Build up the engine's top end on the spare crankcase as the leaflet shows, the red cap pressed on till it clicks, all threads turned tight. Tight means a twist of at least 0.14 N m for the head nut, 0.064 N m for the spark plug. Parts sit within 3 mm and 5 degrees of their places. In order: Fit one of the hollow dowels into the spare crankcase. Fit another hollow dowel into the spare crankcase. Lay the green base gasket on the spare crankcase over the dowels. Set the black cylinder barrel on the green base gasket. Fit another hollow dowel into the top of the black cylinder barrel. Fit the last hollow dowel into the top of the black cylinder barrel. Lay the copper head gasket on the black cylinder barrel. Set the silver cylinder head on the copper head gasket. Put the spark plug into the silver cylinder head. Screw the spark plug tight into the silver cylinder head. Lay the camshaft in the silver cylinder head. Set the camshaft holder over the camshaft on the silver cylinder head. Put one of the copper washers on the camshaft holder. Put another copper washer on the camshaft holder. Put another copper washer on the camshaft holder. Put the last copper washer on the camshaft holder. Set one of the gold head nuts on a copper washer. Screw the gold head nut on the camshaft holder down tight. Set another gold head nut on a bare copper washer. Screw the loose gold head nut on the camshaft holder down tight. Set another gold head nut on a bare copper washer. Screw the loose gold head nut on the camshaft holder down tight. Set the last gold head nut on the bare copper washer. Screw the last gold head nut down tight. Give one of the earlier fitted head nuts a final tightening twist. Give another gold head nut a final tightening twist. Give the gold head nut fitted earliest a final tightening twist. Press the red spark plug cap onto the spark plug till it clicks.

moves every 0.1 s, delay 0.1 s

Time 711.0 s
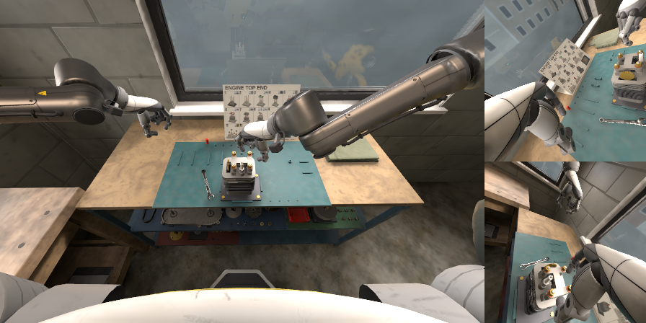C550 R506601343497600502422497562028t515521623i516582625m507547580r489544571e606510316 L427593364500600500442500419013t516470623i518428624m507453580r489456571e355524278 E500550

Ri501490499
Ri501495500
Rt501502500i501495500
Rt501504500
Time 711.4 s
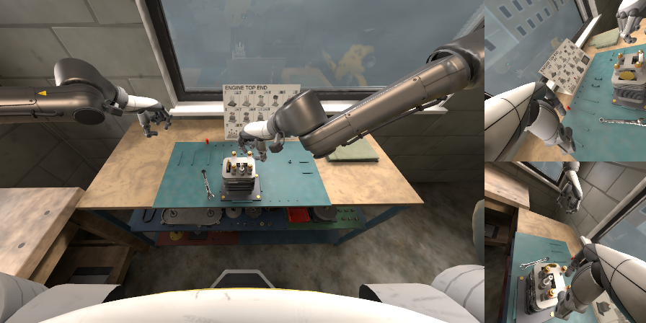C550 R506601343497600502422497562018t516526622i518572624m507547580r489544571e606510316 L427593364500600500442500419013t516470623i518428624m507453580r489456571e355524278 E500550

Rt501505500
Rt500502500i499500500
Rt500503499i500496499m500500499r500500499
R501506499t500502500i500499500m500499500r500499500e498505504
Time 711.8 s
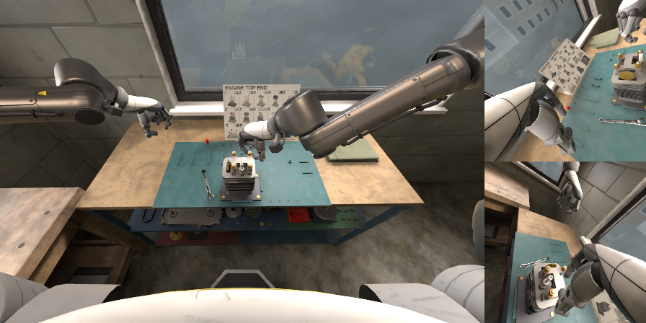C550 R506601343497600502422497562012t516530622i518570624m507547580r489544571e606510316 L427593364500600500442500419013t516470623i518428624m507453580r489456571e355524278 E500550

R501517499t500502499i500498499m500500499e498515508
R501519499t500501500i500501500m500500501r500500501
R501510499
Ri500501501
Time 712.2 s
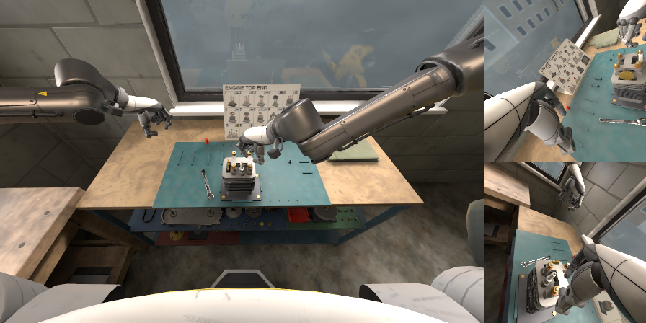C550 R506607343497600502422497562010t517532622i518569623m507547580r489543571e606516319 L427593364500600500442500419013t516470623i518428624m507453580r489456571e355524278 E500550

hold
hold
hold
hold
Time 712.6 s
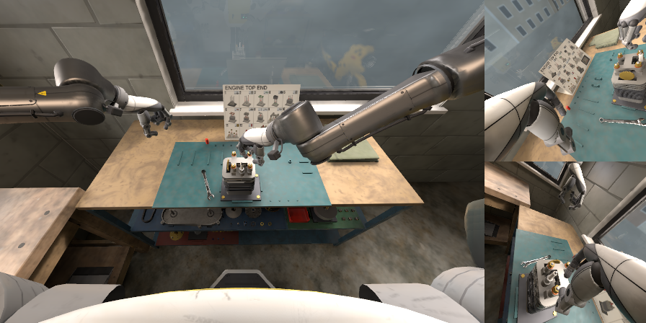C550 R506607343497600502422497562010t517532622i518570624m507547580r489544572e606516319 L427593364500600500442500419013t516470623i518428624m507453580r489456571e355524278 E500550

R501505499
R501510499
R502514499
R502516499
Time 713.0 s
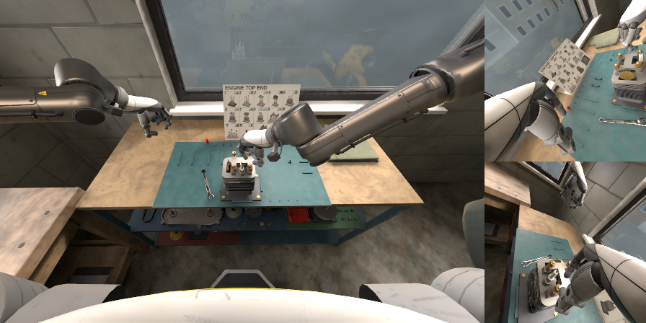C550 R506611343497600502422497562010t517532622i518570624m507547580r489544572e606520320 L427593364500600500442500419013t516470623i518428624m507453580r489456571e355524278 E500550

R501514499
R500510499
hold
R501501498
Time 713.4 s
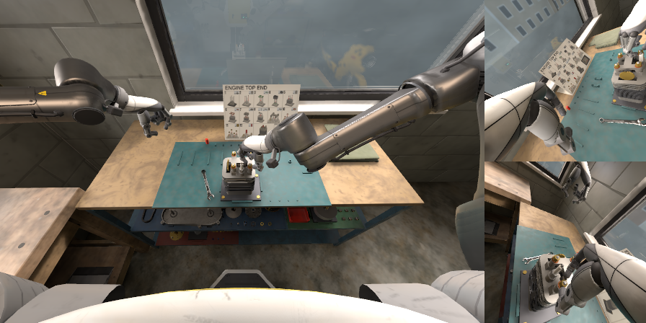C550 R506616343497600502422497562010t517532622i518570624m507547580r489544572e606525321 L427593364500600500442500419013t516470623i518428624m507453580r489456571e355524278 E500550

hold
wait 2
R501499499t500501500i500498500
Rt501504500i501495500
hold
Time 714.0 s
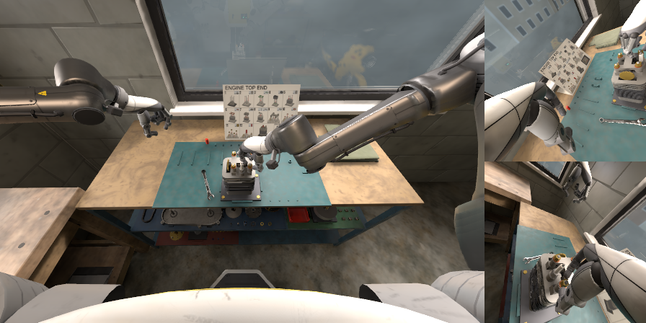C550 R506616343497600502422497562009t517532622i518569624m507547580r489544572e606525321 L427593364500600500442500419013t516470623i518428624m507453580r489456571e355524278 E500550

Rt501504501i501494500
Rt501504501i500495500
Rt501505500i500495500
Rt500502499i500498499
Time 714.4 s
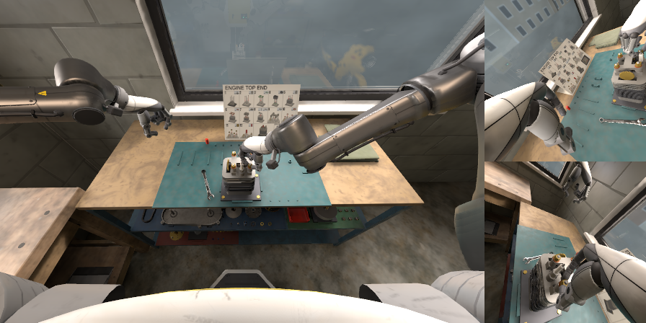C550 R506616343497600502422497562002t517537623i519563625m507547580r489544572e606525321 L427593364500600500442500419013t516470623i518428624m507453580r489456571e355524278 E500550

Rt501506498i501494497m500500498r500500498
Rt501510496i502490494m500500496r500500497
Rt501512495i502488493r500500497
R501499499501501500500t501512495i502489494m500500496r500500497
R501499499501510500500t501512496i502489495m500500497r500500497
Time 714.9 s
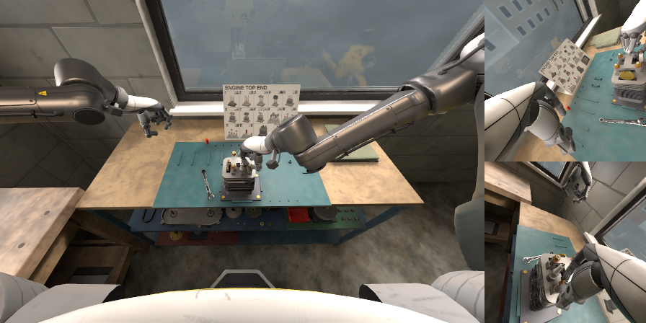C550 R506616343497600502422496562000t518539622i519560622m507547576r489544568e606525321 L427593364500600500442500419013t516470623i518428624m507453580r489456571e355524278 E500550

R501499498500519500500t501511497m500500497r500500497e493506506
R502503498499524500500t501511497m500500497r500500497
R501506499500525500500t501512497m500500497r500501497
R501506499500525500500t501512496m500500497r500501497
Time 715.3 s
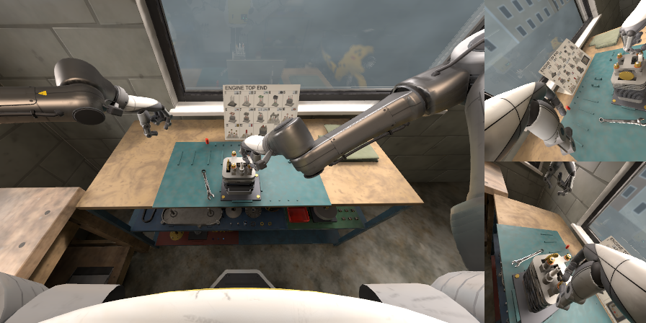C550 R506614343497600503445496583000t517537622i521558621m507547573r489544564e603527325 L427593364500600500442500419014t516470623i518428624m507453580r489456571e355524279 E500550

R501506498500525499500t501513496m500500497r500501497e476508514
R501506498499525499500t501513496m500500497e474505514
R500506498499525499500t501513496m500501497r500501498e474506514
R500506498500525500500t501513495e473508513
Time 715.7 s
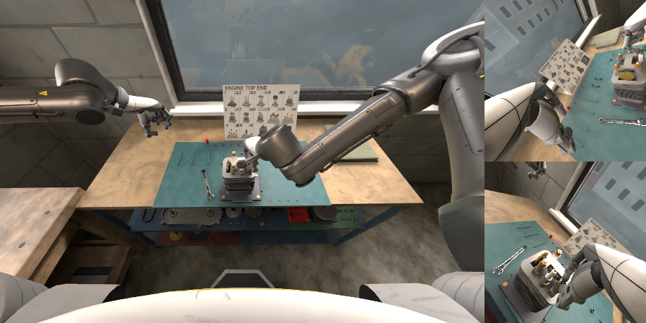C550 R507614343499600503478496597000t517537622i521558621m507548569r489545561e594529329 L427594364500600500442500419014t516470623i518428624m507453580r489456571e355524279 E500550

R501506498500525500500t501513495r500501499e470507511
R501506498500525499500t501513495r500501499
R500506498500525499500t501513496
R500506498500525499500t501513496
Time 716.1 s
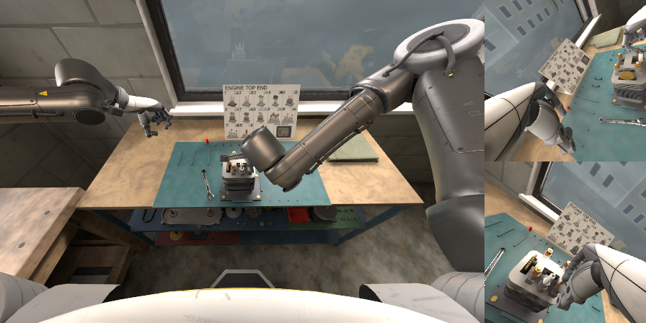C550 R507614343500600504514496599000t517537622i521558621m507548568r489546560e583530333 L427593364500600500442500419014t516470623i518428624m507453580r489456571e355524279 E500550

R500506498499524500500t501513496
R500506498499524500500t501512496e474506506
R500506498500523499500t501512496
R500506498500516499500t501512496
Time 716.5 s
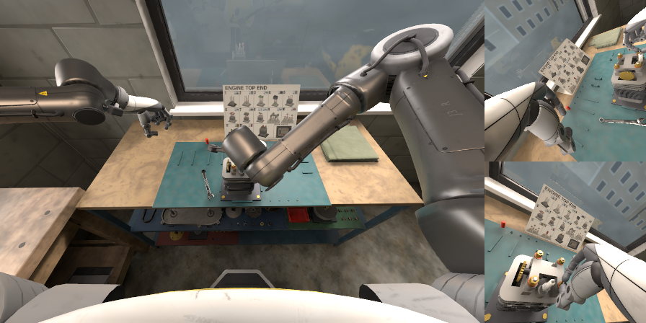C550 R506614343501600504546496589000t517537622i521558621m507548568r489546560e574531336 L427594364500600500442500419014t516470623i518428624m507453580r489456571e355524279 E500550

Rt501512496
Rt501508497i500496499m500500502r500499503
Rt500500499i499504502m500498507r500499506
Rt499495500i498510503m500500509r500497510
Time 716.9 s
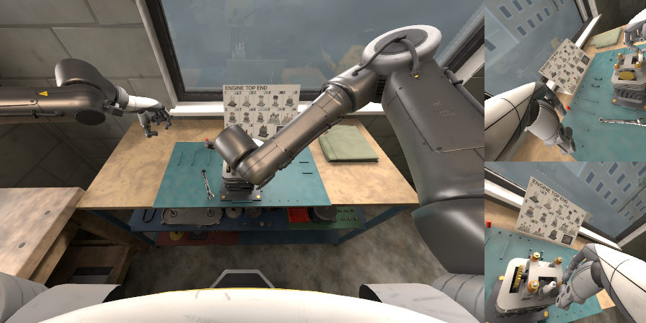C550 R506614343501600504551496586000t518537622i521559621m507548570r489545563e572531336 L427594364500600500442500419014t516470623i518428624m507453580r489456571e355524279 E500550

Ri498511503m500500507r500498508
R502505498t499495501i497512504m499501507
Ri497511505r500500502
Ri497512506m500500502
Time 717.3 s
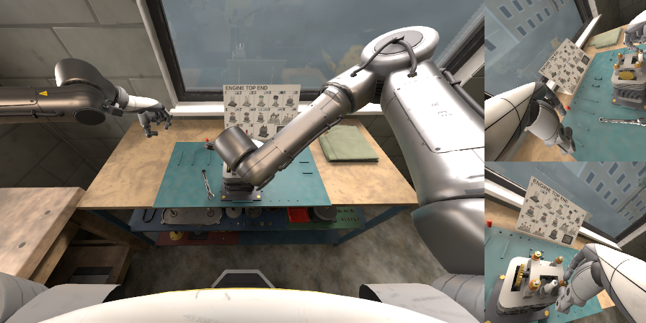C550 R506615342502600504551496586006t517533622i520563619m506547579r489543571e572532336 L428594364500600500442500419013t516470623i518428624m507453580r489456571e356524279 E500550

Ri497513507m500500501
Ri496515507
Ri496516508
hold
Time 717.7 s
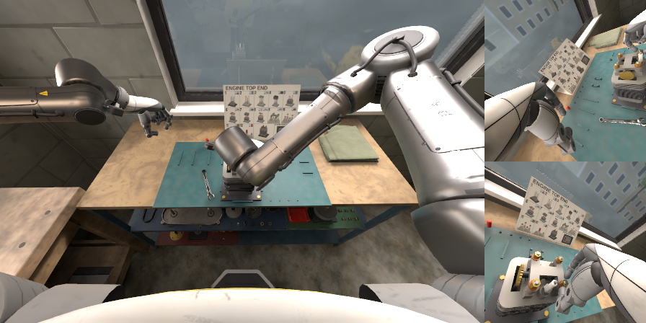C550 R507616342502600503551496586013t517532622i517576626m507547580r489544571e572532336 L428594364500600500442500419013t516470623i518428624m507453580r489456571e356524279 E500550

Ri501496499
Ri501492497
Ri501492497
Ri501495498
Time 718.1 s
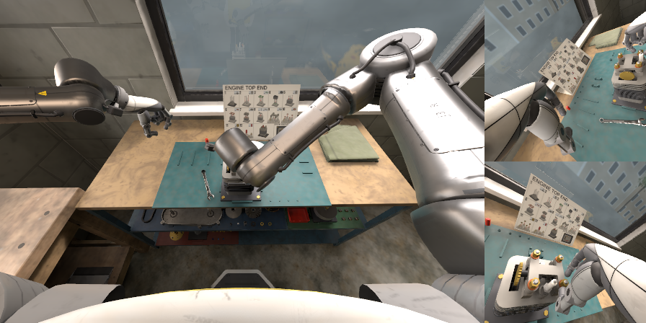C550 R507616342502600503551496586011t517532622i518571625m507547580r489544571e572532336 L427593364500600500442500419013t516470623i518428624m507453580r489456571e355524278 E500550

R501499500500497500500
R501499500500484500500
R502499500500470500500
R503499499500462500500e537495491
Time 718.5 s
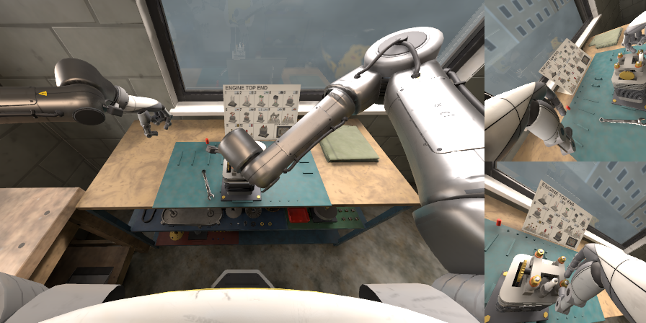C550 R507616342502600503531496595010t517532622i518570624m507547580r489544571e578532334 L428594364500600500442500419013t516470623i518428624m507453580r489456571e356524278 E500550

R502499498500460501500
R501499498500460501500e544496486
R501499499500460501500
R501499500500460501500e542495481
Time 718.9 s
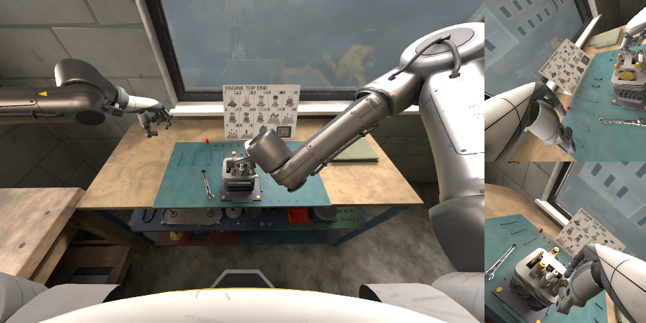C550 R506616343500600504473497596010t517532622i518570624m507547580r489544571e593530329 L427594364500600500442500419013t516470623i518428624m507453580r489456571e355524278 E500550

R502499499500461501500
R502498499499461501500
R501498499499463502500e522488485
R501498499500477502500
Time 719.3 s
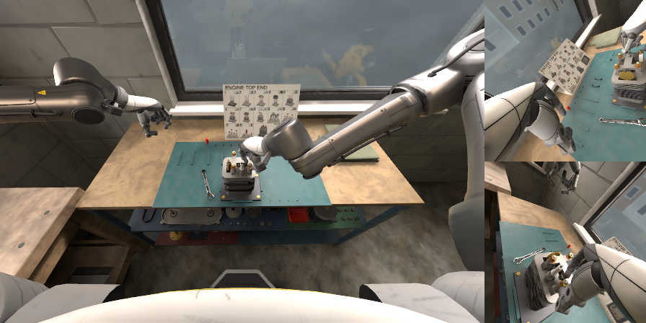C550 R506615343499600503426497568010t517532622i518570624m507547580r489544571e605525322 L427593364500600500442500419013t516470623i518428624m507453580r489456571e355524278 E500550

Rt500502500i500498500
Rt501505500i501495500
R501500499499501501500t501505500
Rt501505500i501494500
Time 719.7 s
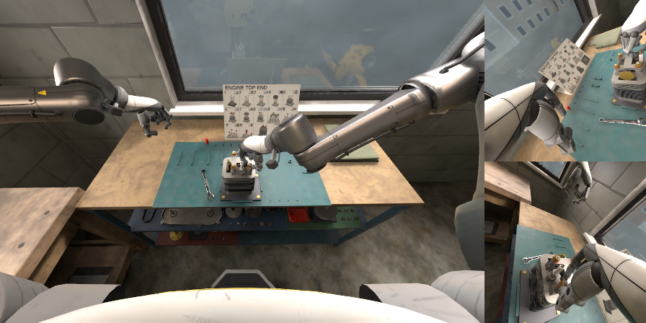C550 R506615343497600502422496562004t517536622i519566624m507547580r489544571e606524321 L427593364500600500442500419013t516470623i518428624m507453580r489456571e355524278 E500550

R501499499t500502499i500498499m500500499
Rt500504498i500496497m500500497r500500498
Rt500506498i500495497m500500496r500500497
Rt500506498r500500497
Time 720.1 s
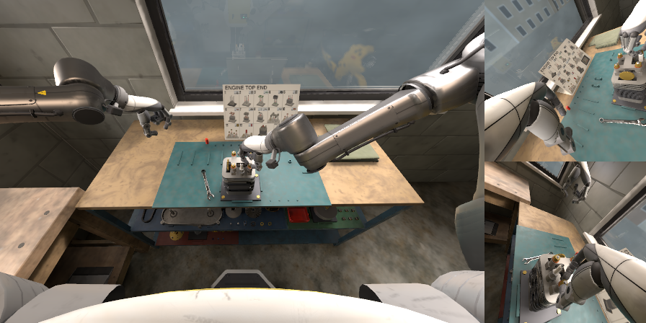C550 R506615343497600502422496563002t517537622i519563622m507547578r489544569e606524321 L427593364500600500442500419013t516470623i518428624m507453580r489456571e355524278 E500550

Rt501507498i501495499m500500497r500500497
Rt501507498m500500497r500500497
Rt501508498m500500497r500500497
Rt501509497i501494497m500500497r500500497
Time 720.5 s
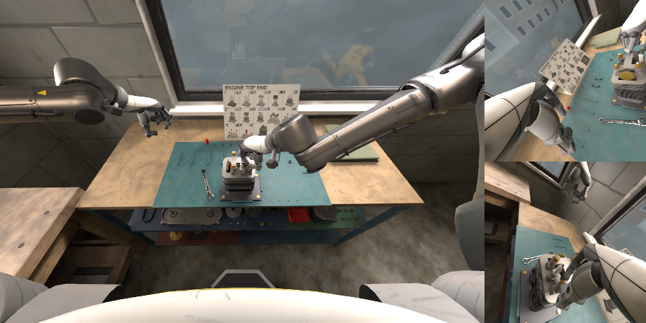C550 R506615343497600502422496563001t518538622i519562623m507547574r489544566e606524321 L427593364500600500442500419013t516470623i518428624m507453580r489456571e355524278 E500550

R500501499500501500500t501509497i501493497m500500497r500501497
R500502499t501510496i501492496m500500497r500501497
R500501499500501500500t501512496i502491496m500500497
R500501499t501512496i502490496m500501497r500501498
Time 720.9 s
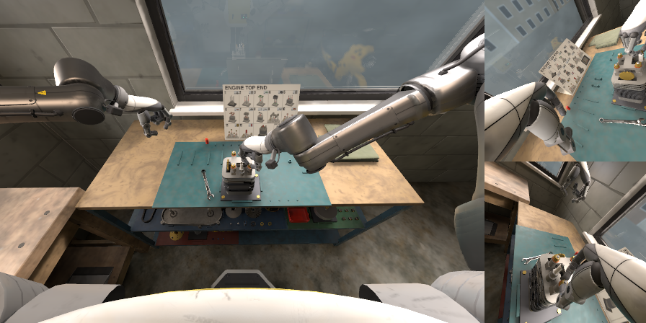C550 R506615343497600502423496564000t518538622i519562623m507547570r489545562e606525322 L427593364500600500442500419013t516470623i518428624m507453580r489456571e355524279 E500550

Rt501512496
Rt501512496m500501498r500501499
Rt501513496r500501499
Rt501513496
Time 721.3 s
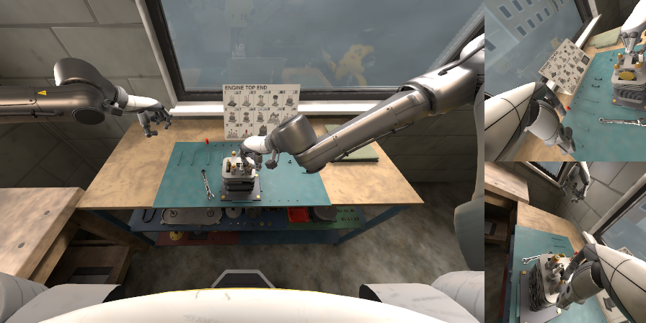C550 R506615343497600502423496564001t518538622i520562623m507548568r489546561e606525322 L427593364500600500442500419013t516470623i518428624m507453580r489456571e355524279 E500550

R500501499500501500500t501513496
R500501499500507500500t501513496
R500501499500513500500t501513495
R500501499500515500500t501513495
R500501499500516499500t501513496i501491496
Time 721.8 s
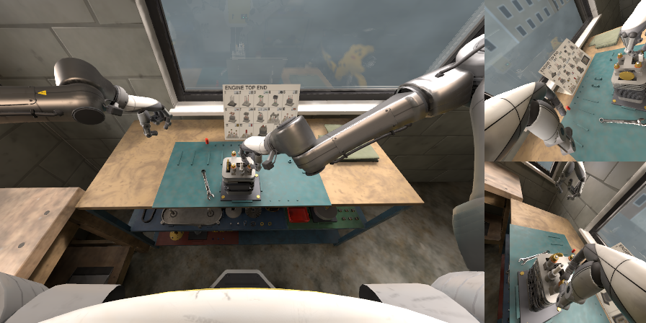C550 R506615343497600502432496573001t518538622i520561623m507548567r489546560e605527323 L427593364500600500442500419013t516470623i518428624m507453580r489456571e355524279 E500550

R500501498500517499500t501513496
R500501499501517500500t501513496e486503509
R500501499501516500500t501513495
R500501498500516499500t501513495
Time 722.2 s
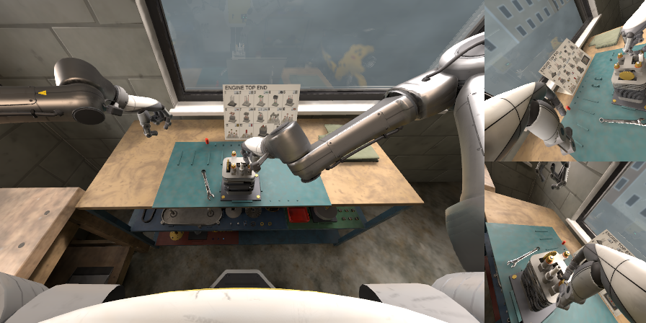C550 R506616343498600503451496587001t518538622i520561623m507548567r489546560e601529326 L427594364500600500442500419013t516470623i518428624m507453580r489456571e355524279 E500550

R500501498500517499500t501513495
R500501499500517500500t501513496
R500501499500516500500t501513496
R500501498500516499500t501513496
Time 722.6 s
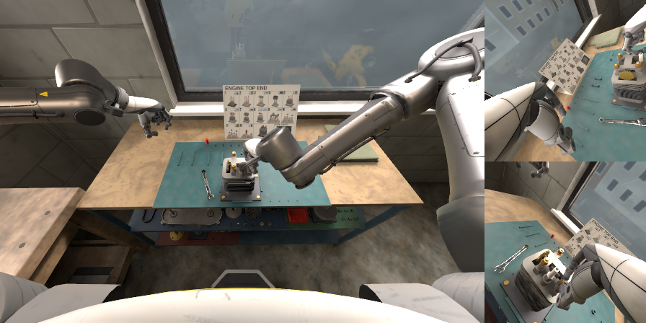C550 R506616343498600503473496596001t518537622i520562623m507548567r489546560e595531329 L427594364500600500442500419013t516470623i518428624m507453580r489456571e355524279 E500550

R500501499500517499500t501513495e478502508
R500501499500516500500t501513495
R501501499500510500500t501514495
Rt501514495
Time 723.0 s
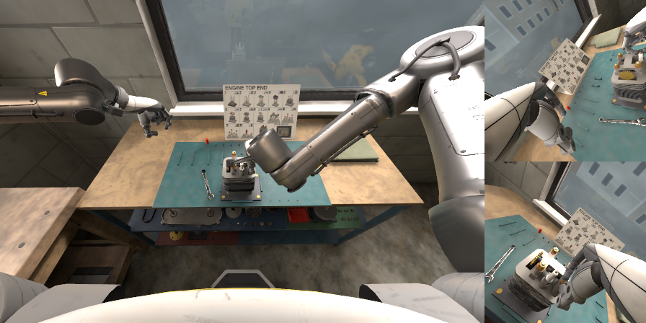C550 R506615343499600504494496600001t518538622i520562623m507548567r489546560e589531332 L427593364500600500442500419013t516470623i518428624m507453580r489456571e356524279 E500550

R502501499500501499500t501513495
Rt501513495
Rt501513495
Rt501510496i501493496
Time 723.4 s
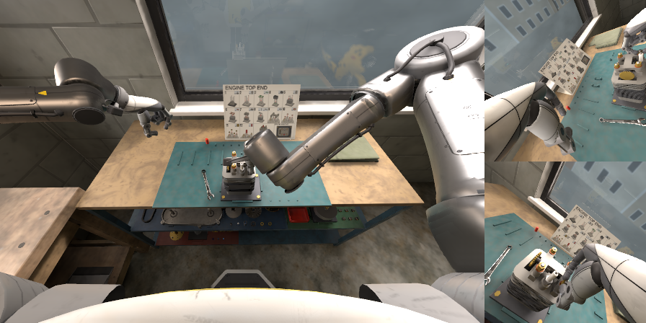C550 R506615342500600504496496600001t518538622i520562623m507548567r489546560e588531332 L427593364500600500442500419013t516470623i518428624m507453580r489456571e356524279 E500550

Rt500503499i500498499
Rt500499500i500501500
hold
Rt500499500i500501500
Rt500499500i500501500
Rt500497500i500503500
Rt499495500i499505500
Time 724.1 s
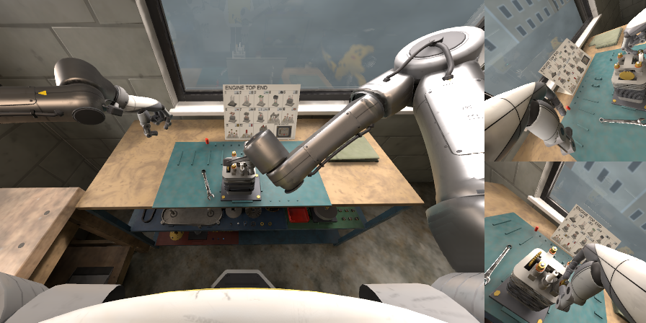C550 R506616342500600504496496600005t517535622i520564623m507548567r489546560e588531332 L427593364500600500442500419013t516470623i518428624m507453580r489456571e355524278 E500550

Ri499505500
Rt500499500m500499505r500499504
Rm500499506r500497507
Rm500501508r500498508
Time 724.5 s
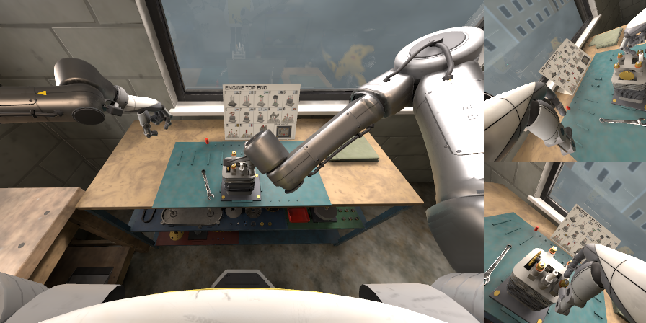C550 R506616342500600504496496600010t517532622i519569623m507547571r489545564e588531332 L427593364500600500442500419013t516470623i518428624m507453580r489456571e355524278 E500550

Rm500500507r500499506
Rm500500506r500500504
Ri499500500m500499504
R501499499500497500500r500500502
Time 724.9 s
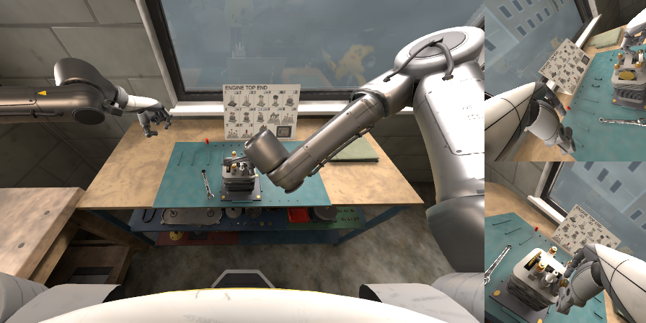C550 R506616342500600504496496600010t517532622i518570623m507547579r489544570e588531332 L427593364500600500442500419013t516470623i518428624m507453580r489456571e355524278 E500550

R501498499500483500500e518496493
R502498500500467501500m500500501
R502498500500459501500e541493481
R503498499500460501500
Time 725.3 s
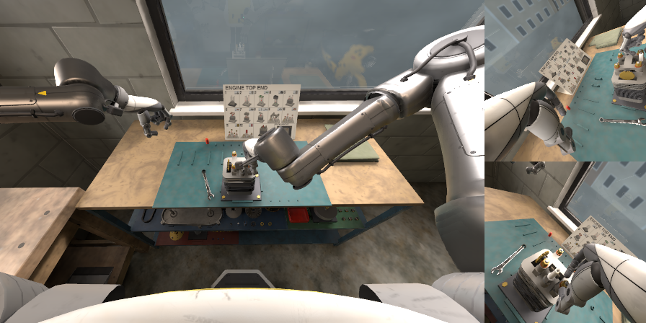C550 R506616343499600503458497591010t517532622i518570623m507547580r489544571e599529327 L428593364500600500442500419013t516470623i518428624m507453580r489456571e355524278 E500550

R502497499500475501500
R501498500500492501500t500502500i500499500
Rt501505500i501496500
hold
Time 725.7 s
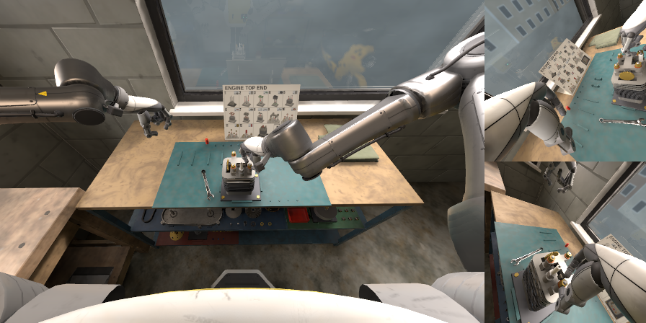C550 R506615343498600503439497579008t517534622i518569623m507547580r489544571e604528324 L427594364500600500442500419013t516470623i518428624m507453580r489456571e355524278 E500550

Rt501505500i501496500
Rt500500499i500496501
Rt500503499i500499499r500500499
Rt500505498i500497498m500500497r500500497
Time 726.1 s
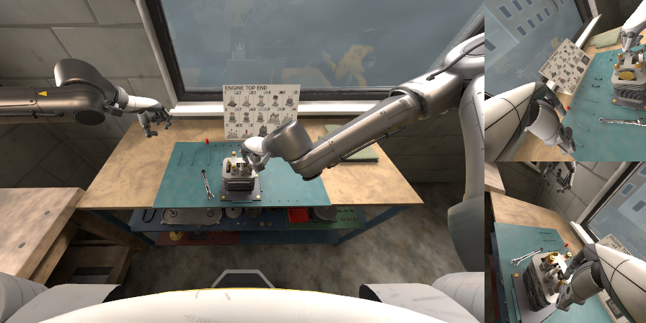C550 R506615343498600503440496580003t517536622i519564624m507547580r489544571e604528324 L427594364500600500442500419013t516470623i518428624m507453580r489456571e355524278 E500550

Rt501508498i501495497
Rt500507498m500500496r500500497
Rt501508498m500500497r500500497
Rt500508498i500496499m500500497r500500497
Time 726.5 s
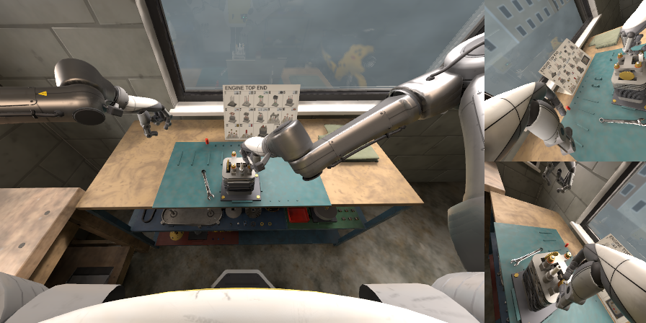C550 R506615343498600503440496580001t518537622i519563622m507547576r489544567e604528324 L427594364500600500442500419013t516470623i518428624m507453580r489456571e355524279 E500550

Rt500507498m500500497r500500497
Rm500500497r500501497
R500500499t501509497i501494497m500500497r500501497
R500501499500501500500t501510497i501493497m500500497r500501497
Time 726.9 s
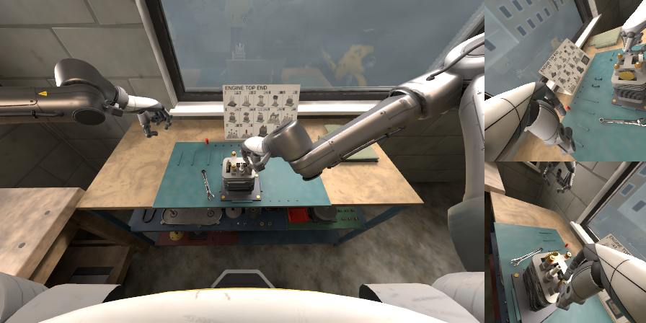C550 R506615343498600503440496580001t518538622i519562623m507547572r489545564e604528324 L427594364500600500442500419013t516470623i518428624m507453580r489456571e355524279 E500550

R500502499500502500500t501511497m500500497r500501497
R500502499t501511497i501492497m500500497
Rt501512496m500501498r500501499
Rt501513495i502490495m500501498
Rt501516494i502488494
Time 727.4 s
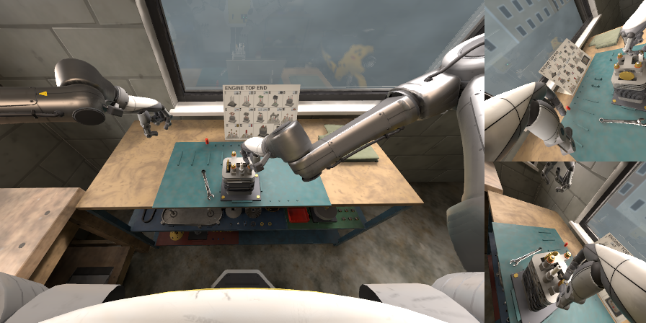C550 R506616343498600503441496581001t518538622i519562622m507548568r489546561e604529324 L427594364500600500442500419013t516470623i518428624m507453580r489456571e355524279 E500550

Rt501516494
Rt501516494
Rt501516494
Rt501516494
Rt501516494
R500501499500501500500t501516494r500501499
R500501499500507500500t501516494
R501503499500514500500t501515495
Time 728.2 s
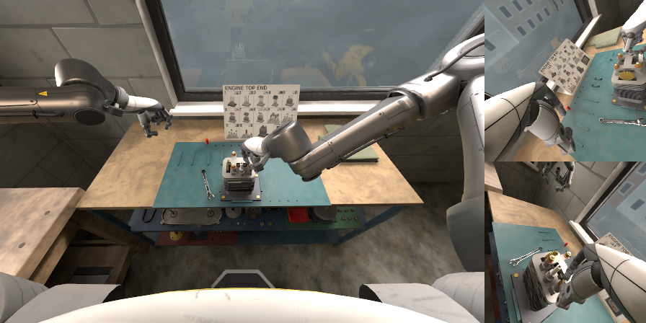C550 R506615343498600503442496582000t518540621i520560621m507549568r489547560e603529325 L427594364500600500442500419013t516470623i518428624m507453580r489456571e355524279 E500550

R502507501500517500500t502516495e486507509
R502507500499517500500t502516494
R502507500499518499500t502516494
R501507499500518499500t502516494
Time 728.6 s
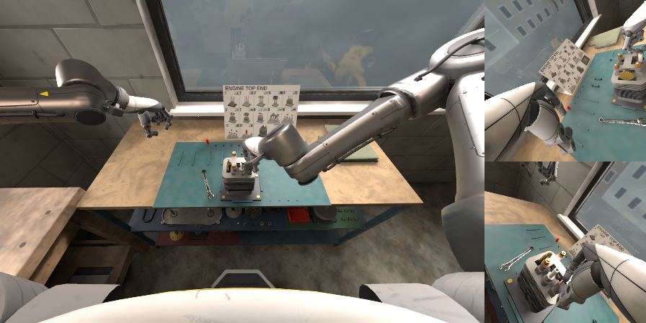C550 R506615343498600503463496593000t518538622i520559620m508548568r489547560e597530328 L427594365500600500442500419014t516470623i518428624m507453580r489456571e355524280 E500550

R501507499500518499500t502516494
R501507499500518500500t502517494
R501507499500518500500t502517495e480506509
R501507499500518500500t502517494e478505508
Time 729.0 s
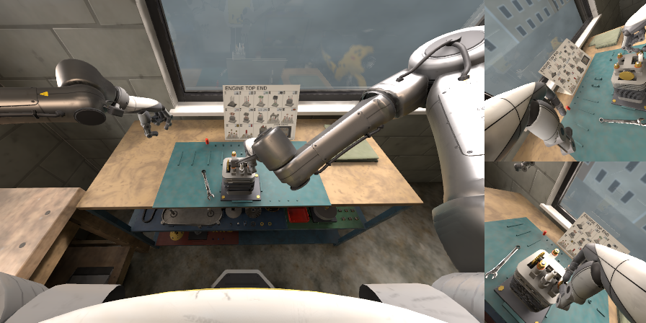C550 R506615343499600504487496599000t518537622i520559620m508548568r489547560e590531331 L427594365500600500442500419014t516470623i518428624m507453580r489456571e355524279 E500550

R500507499499518499500t502517494
R500507499499518499500t502517494
R500507499500518500500t502517494
R500506499500518500500t502517494
